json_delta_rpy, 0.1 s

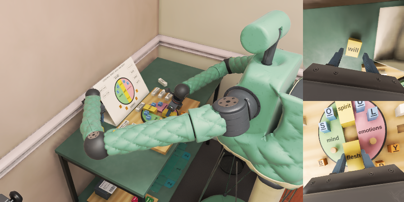R 564 -58 79, 34 5 -94, 15 -99 0, 45. L 862 286 69, 0 0 -100, -15 -99 0, 59. Base. Camera -178 1064 1236, 49 -61 -62, -79 -62 0

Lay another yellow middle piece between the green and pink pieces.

{"right": {"position": {"x": 0.2, "y": 0.0, "z": -1.4}, "grip": 0.32}, "left": {"position": {"x": 0.2, "y": 0.2, "z": -3.9}}}
